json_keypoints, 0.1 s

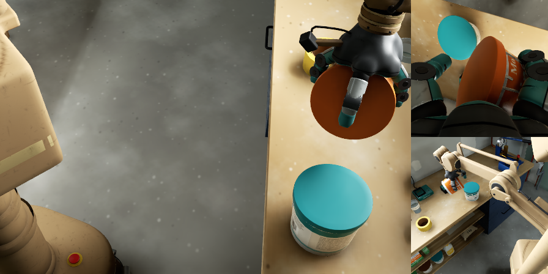R 578 542 1130, 11 -23 -97, -47 85 -26, 118, tips 0 -60 119, 64 37 117, -64 37 117. Camera 864 17 1695, -50 39 -77, 62 79 0
{"arm": {"points": [564.1, 569.7, 1246.0, 610.1, 483.6, 1147.7, 545.8, 600.8, 1112.3], "thumb": [0.0, -59.9, 119.5], "index": [64.4, 37.2, 117.1], "middle": [-64.4, 37.2, 116.9]}}

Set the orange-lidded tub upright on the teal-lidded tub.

{"arm": {"points": [561.3, 568.7, 1252.6, 625.3, 489.2, 1164.4, 554.0, 578.6, 1118.3], "index": [18.5, 10.3, 108.8], "middle": [-18.4, 11.2, 108.7]}}
